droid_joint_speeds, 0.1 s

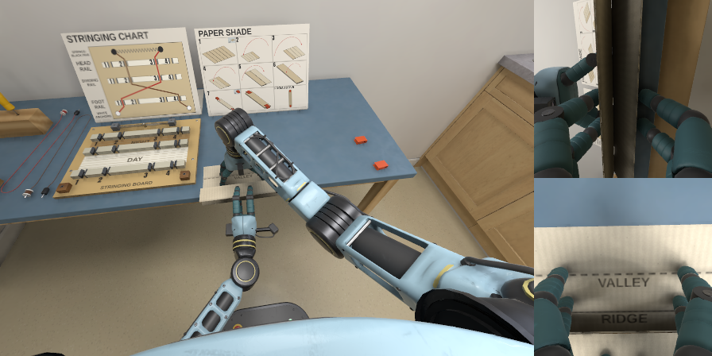R joints 42 -11 -35 68 12 -103 127, 528 13 875, 12 0 -99, 1 -100 0, 112, tips 19 -66 131, 19 66 131, -19 67 131, -19 -67 131. L joints -17 2 -41 98 72 37 -79, 455 13 874, 100 -7 0, 0 0 -100, 34, tips 18 24 131, 19 -26 131, -19 -25 131, -19 23 131. Torso joints 716. Base. Camera 123 -11 1407, 58 -8 -81, -13 -99 0

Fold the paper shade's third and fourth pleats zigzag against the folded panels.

[0.00, 0.00, 0.00, 0.00, 0.00, 0.00, 0.00, 0.00, 0.000, 0.000, 0.000, 0.000, 0.000, 0.000, 0.000, 0.000, 0.000, 0.000, 0.000, 0.000, 0.00, 0.00, 0.00, 0.00, 0.00, 0.00, 0.00, 0.72, 0.000, 0.000, 0.000, 0.000, 0.000, 0.000, 0.000, -0.013, -0.003, 0.000, 0.000, 0.000, 0.000, 0.000, 0.000, 0.00]
